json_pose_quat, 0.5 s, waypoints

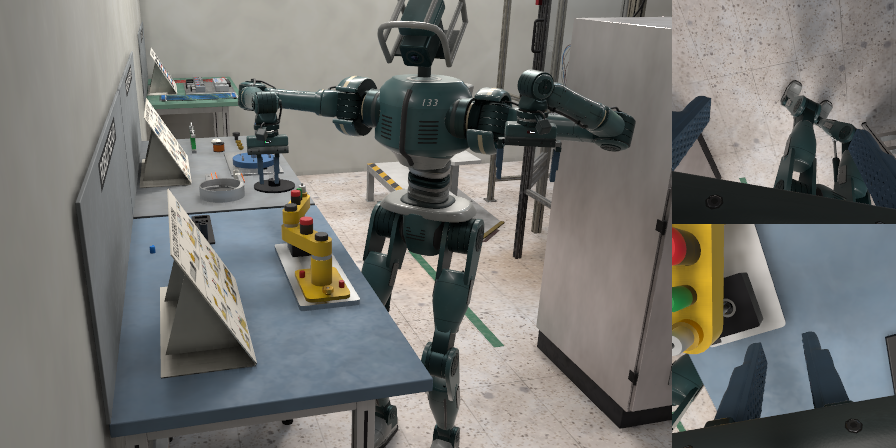R 399 -289 1073, 9 9 -99, 65 -76 -1, 30. L 311 390 1169, 0 0 -100, 34 -94 0, 110. Base. Camera 1828 779 1608, -80 -48 -35, -51 86 0
{"right": {"position": [0.399, -0.289, 1.073], "rotation": [0.025, -0.937, -0.345, -0.057], "gripper": 0.030}, "left": {"position": [0.311, 0.390, 1.169], "rotation": [0.002, 0.985, 0.172, 0.000], "gripper": 0.110}, "base": [0.000, 0.000, 0.000]}

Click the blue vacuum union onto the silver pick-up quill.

{"right": {"position": [0.481, -0.452, 0.984], "rotation": [0.030, -0.972, -0.152, -0.179]}}
